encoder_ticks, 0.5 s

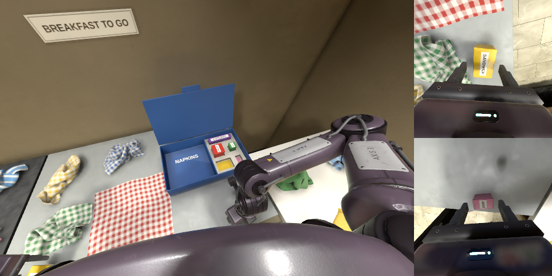R joints 74 43 -112 140 -77 -33 164, 209 -143 59, 0 0 -100, 36 -93 0, 70. L joints 73 130 -109 118 -57 -5 -23, 129 531 71, 0 0 -100, -99 14 0, 75. Torso joints 766. Base. Head -8 52. Camera 127 -9 670, 61 -9 -79, -14 -99 0
2895,2535,769,3641,1176,1676,3916,70,2883,3529,810,3395,1398,1993,1786,75,766,0,0,2048,1957,2638

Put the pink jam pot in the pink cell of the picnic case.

2863,2541,744,3601,1222,1636,3858,70,2891,3497,747,3368,1454,1973,1779,75,765,0,0,2048,1957,2638
